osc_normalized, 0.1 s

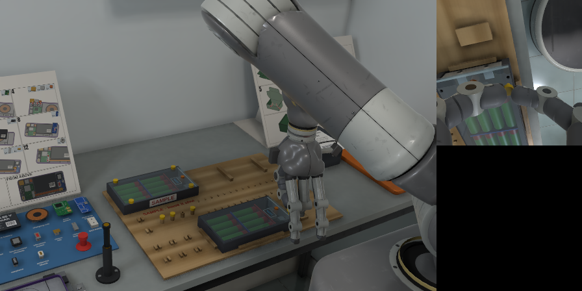R 463 -57 68, -4 1 -100, -97 22 4, 4, tips 0 -15 158, 30 95 176, 0 12 161, -30 95 176. Camera -261 594 720, 75 -47 -47, -49 -87 7

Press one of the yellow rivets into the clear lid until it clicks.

[0.003, 0.001, -0.009, 0.000, 0.000, 0.000, 1.00, 0.000, 0.000, 0.000, 0.000, 0.000, 0.000, 0.000, 0.000, 0.000, 0.000, 0.000, 0.000]
